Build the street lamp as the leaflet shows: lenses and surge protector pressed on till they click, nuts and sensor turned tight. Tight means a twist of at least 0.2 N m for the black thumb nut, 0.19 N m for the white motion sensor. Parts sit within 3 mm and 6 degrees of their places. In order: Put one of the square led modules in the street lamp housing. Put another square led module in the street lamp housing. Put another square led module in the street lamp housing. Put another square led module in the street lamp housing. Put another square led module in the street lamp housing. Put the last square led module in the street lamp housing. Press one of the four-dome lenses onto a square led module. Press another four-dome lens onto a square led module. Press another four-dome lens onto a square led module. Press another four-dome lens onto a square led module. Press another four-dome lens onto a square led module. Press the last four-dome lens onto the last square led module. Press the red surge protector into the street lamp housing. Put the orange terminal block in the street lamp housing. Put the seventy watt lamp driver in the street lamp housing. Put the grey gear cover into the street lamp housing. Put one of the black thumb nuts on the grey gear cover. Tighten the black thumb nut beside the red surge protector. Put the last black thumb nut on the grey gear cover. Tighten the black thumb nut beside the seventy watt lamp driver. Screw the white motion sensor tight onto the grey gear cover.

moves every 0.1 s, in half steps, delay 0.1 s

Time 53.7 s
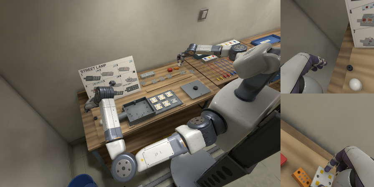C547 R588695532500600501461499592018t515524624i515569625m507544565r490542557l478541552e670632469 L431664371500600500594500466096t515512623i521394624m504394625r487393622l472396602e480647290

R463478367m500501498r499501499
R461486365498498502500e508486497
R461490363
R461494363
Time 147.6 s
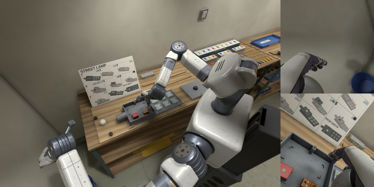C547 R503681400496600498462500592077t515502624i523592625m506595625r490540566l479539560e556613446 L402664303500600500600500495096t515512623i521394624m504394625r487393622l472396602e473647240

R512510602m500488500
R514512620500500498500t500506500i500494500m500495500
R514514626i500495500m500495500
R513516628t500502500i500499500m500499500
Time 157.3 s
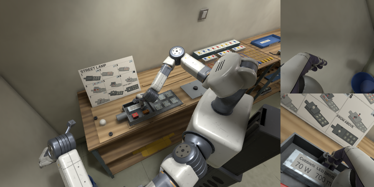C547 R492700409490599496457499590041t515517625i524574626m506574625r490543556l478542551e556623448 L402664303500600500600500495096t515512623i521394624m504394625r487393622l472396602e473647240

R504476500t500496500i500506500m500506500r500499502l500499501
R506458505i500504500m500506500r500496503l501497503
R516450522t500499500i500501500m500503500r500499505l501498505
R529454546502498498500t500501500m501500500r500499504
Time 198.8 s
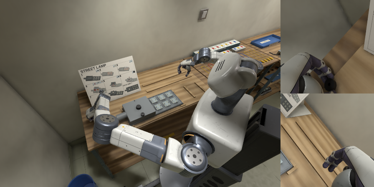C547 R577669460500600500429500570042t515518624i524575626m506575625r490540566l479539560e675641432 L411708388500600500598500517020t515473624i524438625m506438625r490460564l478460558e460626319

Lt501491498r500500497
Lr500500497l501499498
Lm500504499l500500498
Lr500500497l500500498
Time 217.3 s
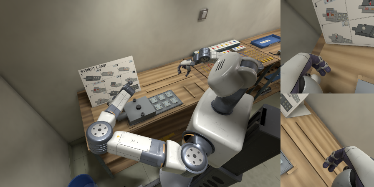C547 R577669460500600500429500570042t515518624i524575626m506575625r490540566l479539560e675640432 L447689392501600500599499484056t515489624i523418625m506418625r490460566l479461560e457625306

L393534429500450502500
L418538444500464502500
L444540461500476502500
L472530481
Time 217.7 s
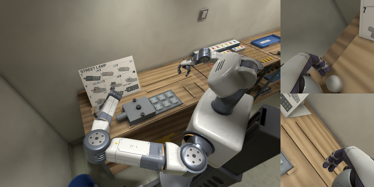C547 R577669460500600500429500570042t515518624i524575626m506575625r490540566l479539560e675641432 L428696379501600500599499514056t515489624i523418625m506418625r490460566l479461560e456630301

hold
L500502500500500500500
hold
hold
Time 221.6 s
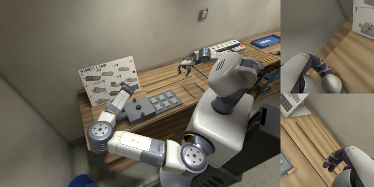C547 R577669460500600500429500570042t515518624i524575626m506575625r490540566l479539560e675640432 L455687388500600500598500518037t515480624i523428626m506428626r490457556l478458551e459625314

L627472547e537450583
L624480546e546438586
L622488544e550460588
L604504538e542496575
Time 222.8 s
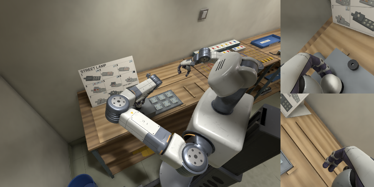C547 R577669460500600500429500570042t515518624i524575626m506575625r490540566l479539560e675640432 L490686401501600501599499517037t515480624i523428626m506428626r490457556l478458551e471618338

L494508495
L498508498
L500510500
L500514500
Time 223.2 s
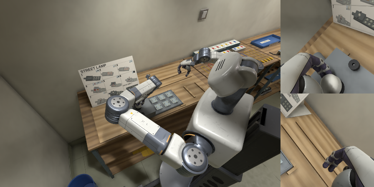C547 R577669460500600500429500570042t515518624i524575626m506575625r490540566l479539560e675640432 L490688400500600501599500517037t515480624i523428626m506428626r490457556l478458551e471619338

L500516500
L500516500
L500512500
L500510500
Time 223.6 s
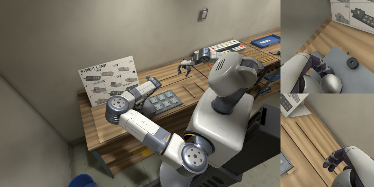C547 R577669460500600500429500570042t515518624i524575626m506575625r490540566l479539560e675640432 L490691400500600501599500517037t515480624i523428626m506428626r490457556l478458551e471621338

L500506500
hold
hold
L500502500498538500500t502477494i499510497m500511496
L500502500498578500500t502471492i499513497m499514496e475478453
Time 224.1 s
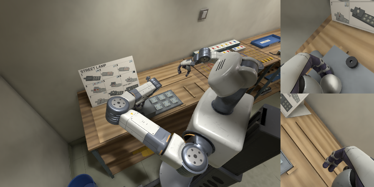C547 R577669460500600500429500570042t515518624i524575626m506575625r490540566l479539560e675640432 L490691400500600501599500516037t515481625i523428625m506428626r490457556l478458551e470621337

L500502500500602500500m499514495
L500502500500602500500t503470491i499514496m500515495e463478421
L500502500500604500500
L500500500500600500500
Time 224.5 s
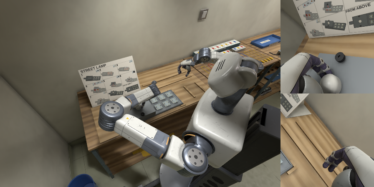C547 R577669460500600500429500570042t515518624i524575626m506575625r490540566l479539560e675640432 L490692400500600500588500452036t515480624i524429625m506429625r490457556l478458551e463616323

L500500500500578498500e476496431
L500500500500554498500
L500500500500540500500
L500500500500538500500
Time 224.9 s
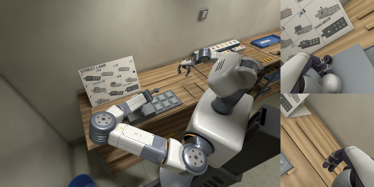C547 R577669460500600500429500570042t515518624i524575626m506575625r490540566l479539560e675640432 L490692400500600500555500416036t516479624i525429625m506429625r490457556l478458551e460616313

L500500500500538500500
L500500500500536498500
L502500500500536498500e496492479
L502500500500536500500
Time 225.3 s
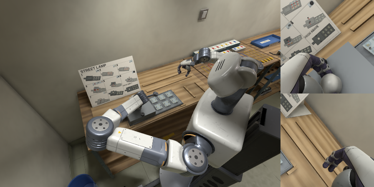C547 R577669460500600500429500570042t515518624i524575626m506575625r490540566l479539560e675640432 L490692400500600500532500405036t518479624i524428625m506429625r490457556l478458551e459616308

L502500500500538500500t499471491
L502500498500538500500
L502500498500538498500
L502500498500536498500
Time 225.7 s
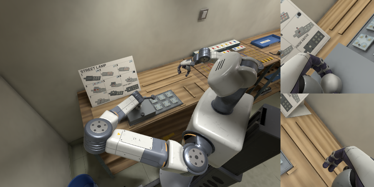C547 R577669460500600500429500570042t515518624i524575626m506575625r490540566l479539560e675640432 L490692401500600500508500400036t518479624i524428625m506429625r490457556l478458551e458614305

L502500498500530500500t497471491i498516496
L504500498500522500500
L502500500500494500500t492471491
hold
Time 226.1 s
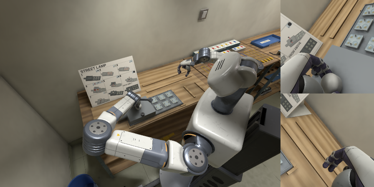C547 R577669460500600500429500570042t515518624i524575626m506575625r490540566l479539560e675640432 L489692401500600500491500400035t522479624i523428625m506430625r490457556l478458551e458614305

hold
Lt492471491m500513496
hold
Lt494481495i499510498m500509497
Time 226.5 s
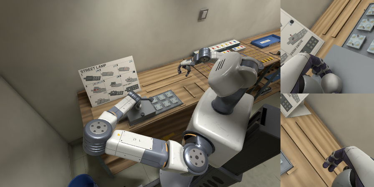C547 R577669460500600500429500570042t515518624i524575626m506575625r490540566l479539560e675640432 L489692401500600500498500400036t520479624i523428625m505430625r490457556l478458551e458614305

Lt499496499i500502499m500502499
Lt500502500i500499500m500499500
Lt500503500i500497500m500496500
Lt499506500i500494500m501493500r500501501l500500501
Lt496509500i500489500m501489500r500502504l500502504
Lt496506500i500494500m501493500l500501503
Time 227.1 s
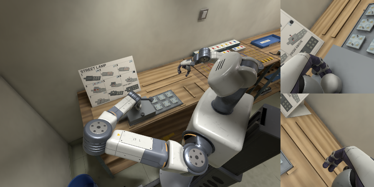C547 R577669460500600500429500570042t515518624i524575626m506575625r490540566l479539560e675640432 L490692401500600500497500400046t520484624i523423625m506424625r490458556l478458551e458614305

Lt496502500r500501507l501502505
Li500501500r500501505l500500503
Lr500501504l500500503
L500498500r500500502l500500502
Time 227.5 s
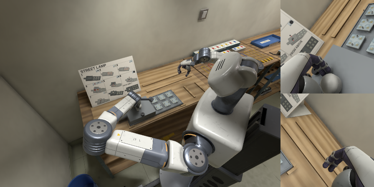C547 R577669460500600500429500570042t515518624i524575626m506575625r490540566l479539560e675640432 L490692401500600500497500400055t516488624i523418625m506419625r490460563l478460557e458614305

Lr500500502
L500492500
L500474498l501500501
L500450500
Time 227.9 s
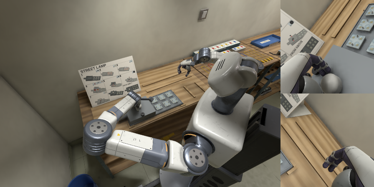C547 R577669460500600500429500570042t515518624i524575626m506575625r490540566l479539560e675640432 L490691401500600500497500400055t516488624i523418625m506419625r490460566l478460558e458613304

L500424500
L500406500l500501501
L500398500e514450480
L500404500e514454483
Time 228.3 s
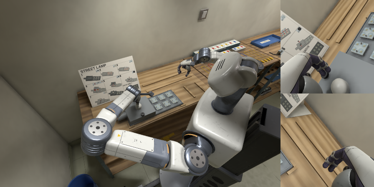C547 R577669460500600500429500570042t515518624i524575626m506575625r490540566l479539560e675640432 L490675401500600500497500400055t516488624i523418625m506419625r490460566l479461559e460605301

L500424500e512466487
L500450500e507480493
L500476500
hold
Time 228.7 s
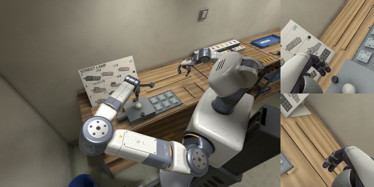C547 R577669460500600500429500570042t515518624i524575626m506575625r490540566l479539560e675640432 L490662400500600500497500400055t516488624i523418625m506419625r490460566l479461560e462600299

hold
hold
hold
hold
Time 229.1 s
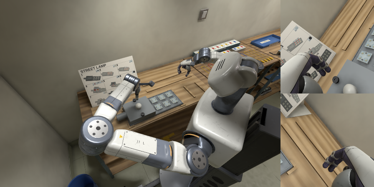C547 R577669460500600500429500570042t515518624i524575626m506575625r490540566l479539560e675640432 L490661400500600500497500400055t516488624i523418625m506419625r490460566l479461560e462600299

hold
hold
hold
hold
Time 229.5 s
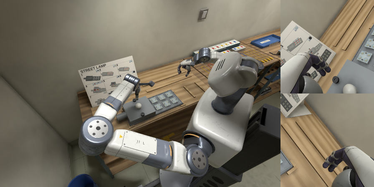C547 R577669460500600500429500570042t515518624i524575626m506575625r490540566l479539560e675640432 L490662400500600500497500400055t516488624i523418625m506419625r490460566l479461560e462600299

done
